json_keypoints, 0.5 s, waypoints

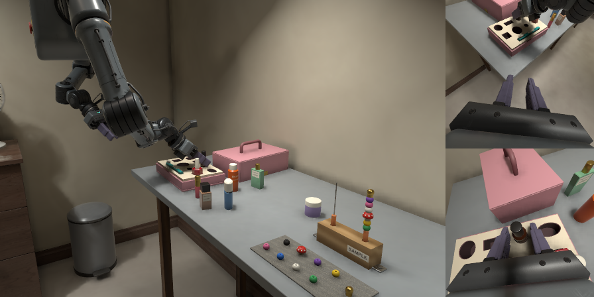R 427 -142 68, 75 -1 -66, -2 -100 0, 43. L 141 103 148, 50 -54 -68, -73 -68 0, 29. Base. Camera -67 -1310 453, 43 87 -26, 90 -44 -1
{"right": {"points": [336.7, -140.4, 147.0, 427.2, -110.7, 67.6, 426.1, -173.3, 67.6]}, "left": {"points": [81.0, 167.3, 228.6, 123.6, 86.2, 147.4, 159.3, 119.4, 147.6]}, "base": [0.0, 0.0, 0.000]}

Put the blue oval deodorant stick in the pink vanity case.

{"right": {"points": [314.8, -142.9, 189.5, 405.2, -113.1, 109.9, 404.0, -175.8, 109.9]}, "base": [0.1, 0.0, 0.000]}
